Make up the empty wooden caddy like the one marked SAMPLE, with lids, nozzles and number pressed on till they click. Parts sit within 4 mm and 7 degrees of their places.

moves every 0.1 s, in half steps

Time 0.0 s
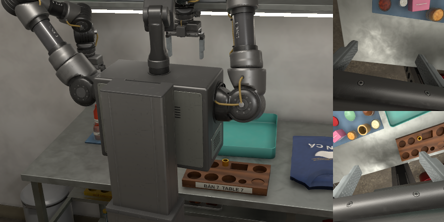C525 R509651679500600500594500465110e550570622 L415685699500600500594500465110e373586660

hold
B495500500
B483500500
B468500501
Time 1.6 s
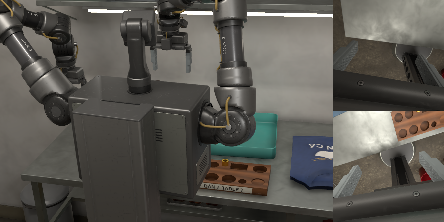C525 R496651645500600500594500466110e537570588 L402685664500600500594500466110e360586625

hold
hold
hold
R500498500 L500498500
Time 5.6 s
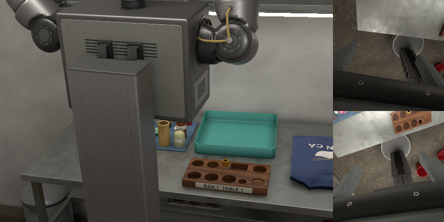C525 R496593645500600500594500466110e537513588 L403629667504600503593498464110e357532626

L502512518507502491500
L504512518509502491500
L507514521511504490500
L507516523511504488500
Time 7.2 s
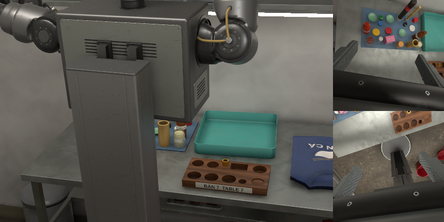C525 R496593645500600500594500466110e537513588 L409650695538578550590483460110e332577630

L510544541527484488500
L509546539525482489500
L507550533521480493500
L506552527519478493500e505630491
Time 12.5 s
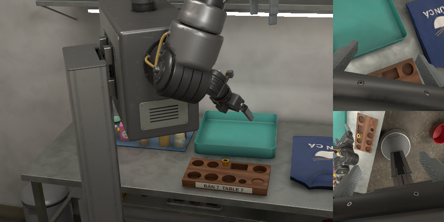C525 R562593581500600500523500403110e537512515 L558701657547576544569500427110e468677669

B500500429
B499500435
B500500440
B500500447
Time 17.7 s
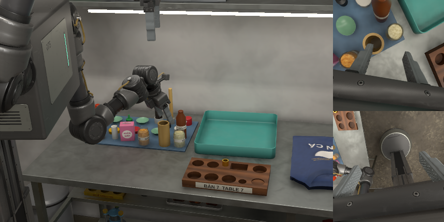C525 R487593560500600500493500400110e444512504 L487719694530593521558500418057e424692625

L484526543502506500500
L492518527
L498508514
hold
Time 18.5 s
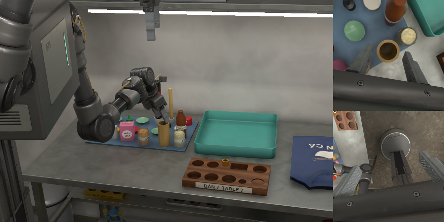C525 R487593560500600500493500400110e444512504 L484723700531593521556500417057e430691623

L502502500
L504510499
L506518499
L504528499
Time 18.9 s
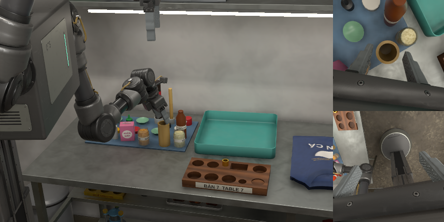C525 R487593560500600500493500400110e444512504 L485725700531593521555500416057e431690623

L502534500
L500538498
L500536498
L498526500
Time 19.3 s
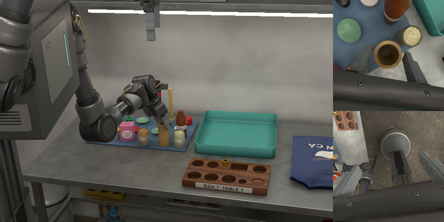C525 R487593560500600500493500400110e444512504 L485732700531593520555500416057e432690621

L500516500
hold
hold
hold
L498500500500500500487
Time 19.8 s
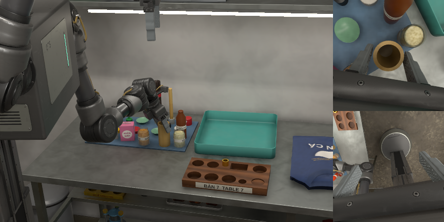C525 R487593560500600500493500400110e444512504 L485734700531593521555500416057e433690620

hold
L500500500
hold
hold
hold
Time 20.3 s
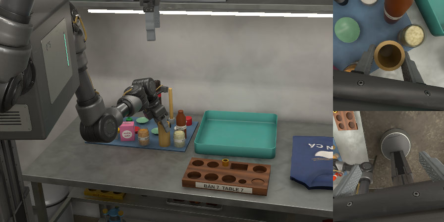C525 R487593560500600500493500400110e444512504 L485734700531593521555500416047e433690620

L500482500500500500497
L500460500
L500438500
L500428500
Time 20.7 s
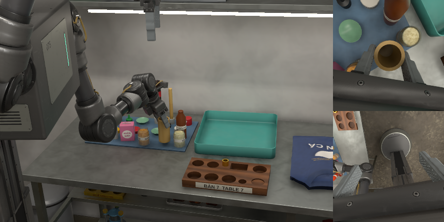C525 R487593560500600500493500400110e444512504 L485728700531593521555500416047e431690622

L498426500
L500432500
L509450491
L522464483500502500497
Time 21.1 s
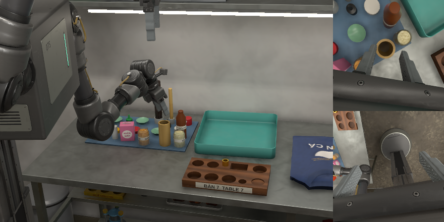C525 R487593560500600500493500400110e444512504 L485715700531593521555500416044e429691628

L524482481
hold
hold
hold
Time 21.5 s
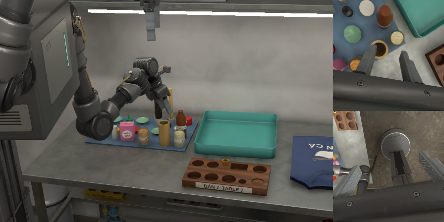C525 R487593560500600500493500400110e444512504 L488712697531593521554500416044e428691629

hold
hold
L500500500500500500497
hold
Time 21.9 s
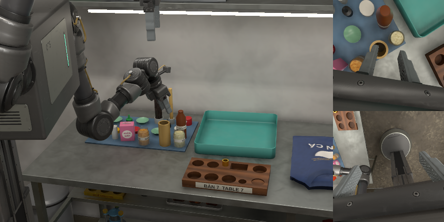C525 R487593560500600500493500400110e444512504 L488712698531593520554500416038e428691629

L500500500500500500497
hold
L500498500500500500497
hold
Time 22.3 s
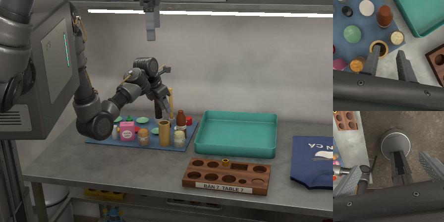C525 R487593560500600500493500400110e444512504 L488712698531593520554500416032e428691629

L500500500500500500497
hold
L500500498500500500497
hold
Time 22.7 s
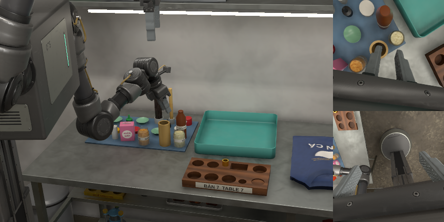C525 R487593560500600500493500400110e444512504 L489712697531593520554500416026e428691629

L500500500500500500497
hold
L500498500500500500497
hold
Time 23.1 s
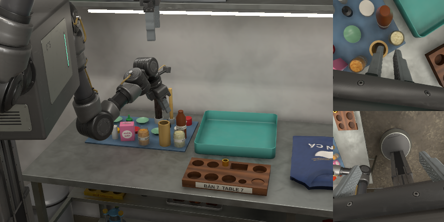C525 R487593560500600500493500400110e444512504 L489712697531593520554500416020e428691629

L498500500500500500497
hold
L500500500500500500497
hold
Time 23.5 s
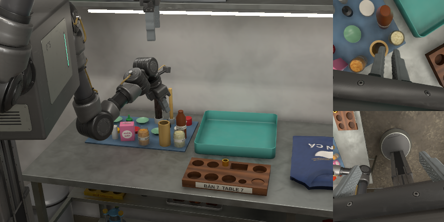C525 R487593560500600500493500400110e444512504 L488712698531593520554500416014e428691629

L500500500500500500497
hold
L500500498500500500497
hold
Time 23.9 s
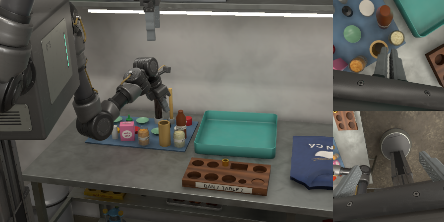C525 R487593560500600500493500400110e444512504 L488712697531593520554500416006e428691629

L500498500500500500497
hold
L500500500500500500540
L500498502502502498540
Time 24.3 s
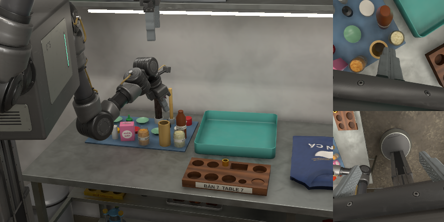C525 R487593560500600500493500400110e444512504 L488712698531593520554500416006e428691629

L499496504503506495540
L495508509503506495540
L492530513500502500529
L488544516499502504500
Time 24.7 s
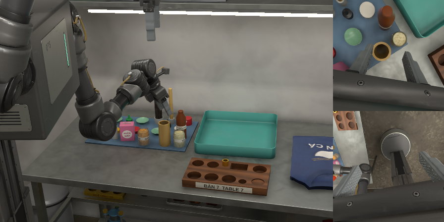C525 R487593560500600500493500400110e444512504 L487716700533592520552500414057e431690626

L486544514499506504500
L489538508498508502500
L494530503
L498518500500502500500
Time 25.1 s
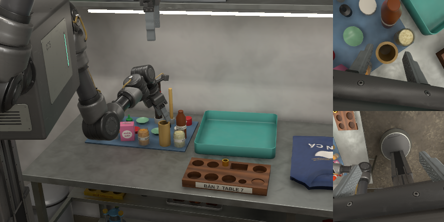C525 R487593560500600500493500400110e444512504 L486723701533593518548500412057e434690624

hold
hold
L498500500
hold
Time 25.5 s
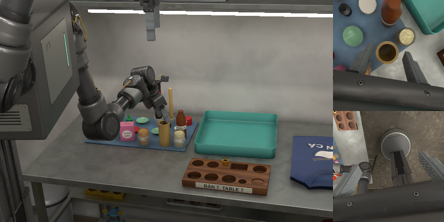C525 R487593560500600500493500400110e444512504 L486723701533593518548500412057e435690623

L500502500
L500508498
L498518498
L498530498
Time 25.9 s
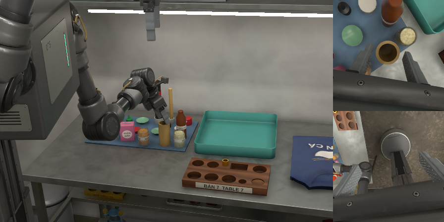C525 R487593560500600500493500400110e444512504 L485726701533593518548500412057e435690622

L498538500
L500538500
L500534500
L500524500
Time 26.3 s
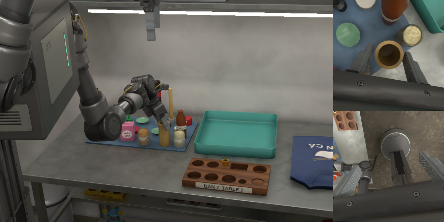C525 R487593560500600500493500400110e444512504 L485733701533593518548500412057e436689620

L500514500
L500506498
hold
hold
L500500500500500500488
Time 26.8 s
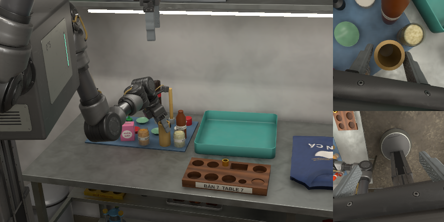C525 R487593560500600500493500400110e444512504 L485734701533593518548500412057e437689620

hold
hold
hold
hold
hold
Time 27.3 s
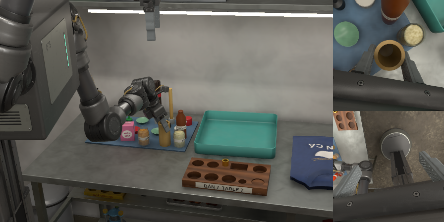C525 R487593560500600500493500400110e444512504 L485734701533593518548500412047e437689620

L500480500500500500497
L500460500
L498438500500500500497
L498426500500500500497
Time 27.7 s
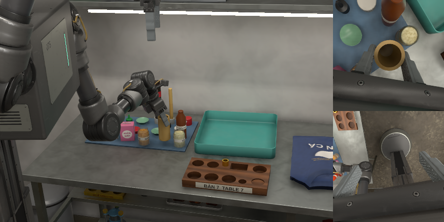C525 R487593560500600500493500400110e444512504 L485726701533593518548500412047e435689621

L500424500
L502432498
L509448491500502500497
L520464481
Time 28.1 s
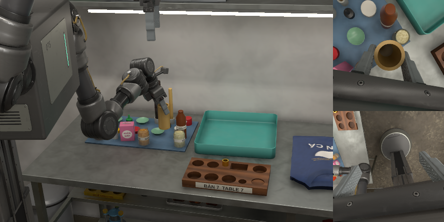C525 R487593560500600500493500400110e444512504 L486714700533593518548500412047e433690626

L536480465498502500500
L549490449
L567498432498504502500
L582500424500506500500
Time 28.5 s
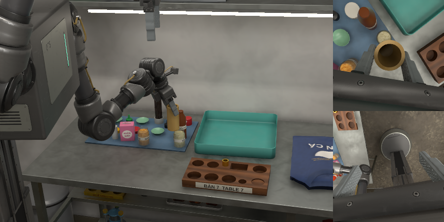C525 R487593560500600500493500400110e444512504 L497712689532593517546500411047e430690628

L590504423500508500500
L598506422500510498500
L603506427500512498500
L608506431500516498500
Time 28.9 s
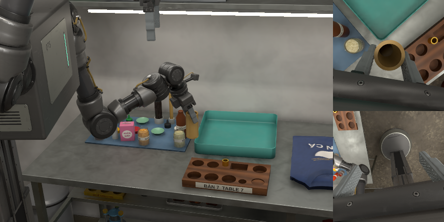C525 R487593560500600500493500400110e444512505 L516713674533593515540500408047e432690632

L608506437499518496500
L611506440501520496500
L611506440501520496500
L611508440500520498500
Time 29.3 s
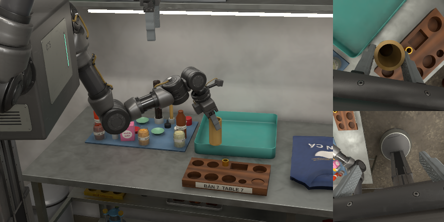C525 R487593560500600500493500400110e444512504 L537715662536592511528501404047e445686633

L609510439500520498500
L608512437500520498500
L604514435500520498500
L598516434500520498500
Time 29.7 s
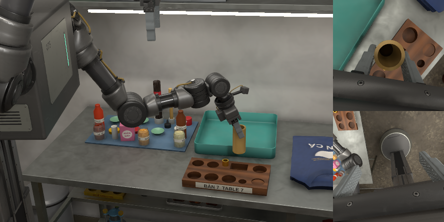C525 R487593560500600500493500400110e444512504 L558718650538592506515500401047e460679631

L587516440500516498500
L573514446500512500500
L557510456498510500500
L542506466498508500500
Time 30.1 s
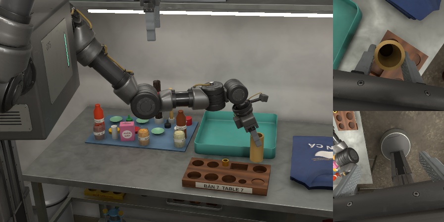C525 R487593560500600500493500400110e444512504 L571721640538593503507500400047e472671628

L524502481
L509500493500502500500
hold
L500498500
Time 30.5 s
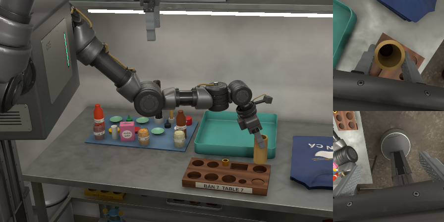C525 R487593560500600500493500400110e444512505 L573721638537593502506500400047e475668627

hold
hold
L500506500
L500512500
L500522500
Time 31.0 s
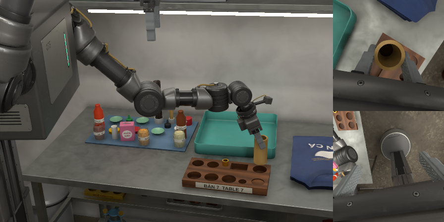C525 R487593560500600500493500400110e444512504 L573723638537593502506500400047e476668627

L500524500
L500524500
L500518500
L500514500
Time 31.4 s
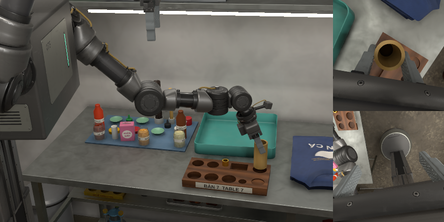C525 R487593560500600500493500400110e444512504 L573727638537593502506500400047e476667627

L500514500
L500516500
L500518500
L498526500498500502500
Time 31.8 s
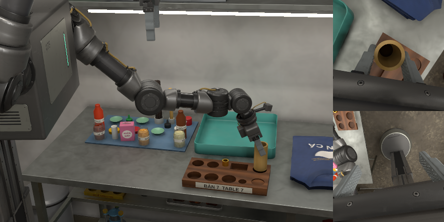C525 R487593560500600500493500400110e444512504 L574729639538592502506500400047e477667627

L498534498
L498534498498500502497
L498526498500500502497
L498518498498500502497
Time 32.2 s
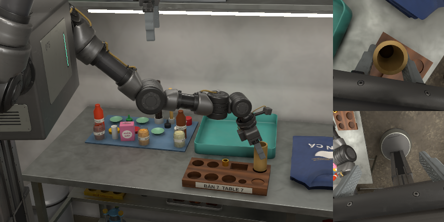C525 R487593560500600500493500400110e444512504 L574733638538592502506500400046e477666627

hold
L498512498498500502497
L498512498500500502497
hold
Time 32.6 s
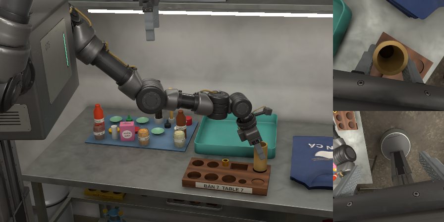C525 R486593560500600500493500400110e444512504 L574733638538593502506500400046e478666627

L498510498498502502497
hold
L498510500498500502500
L498510498500500502497
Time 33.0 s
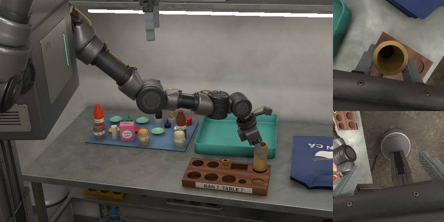C525 R487593560500600500493500400110e444512504 L574733638538593502506500400046e478666628

hold
hold
L498506500498500502500
L498498500
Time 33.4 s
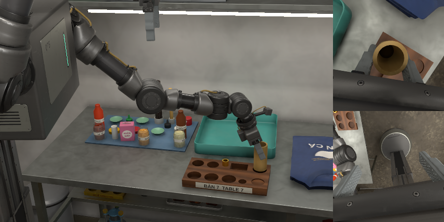C525 R487593560500600500493500400110e444512504 L574733638538593502506500400046e478666628

L498488498
L498476498
L498474498
L498482500
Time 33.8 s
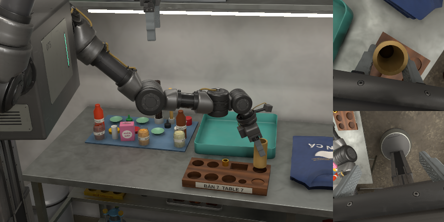C525 R487593560500600500493500400110e444513504 L573729638537593502506500400046e477667627

hold
hold
L500500500
hold
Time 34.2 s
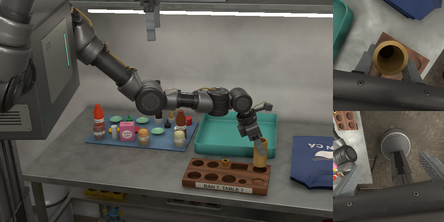C525 R487593560500600500493500400110e444512504 L573729638537593502506500400046e477667627

hold
L499504496
L499510492
L499514490498500500500
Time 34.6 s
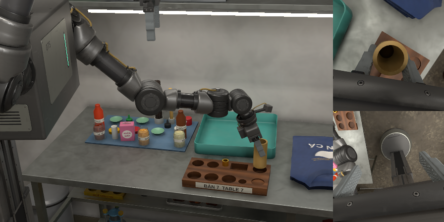C525 R487593560500600500493500400110e444512505 L573730637537593502506500400046e477667627

L497514492
L497516496
L498516498
L500516500
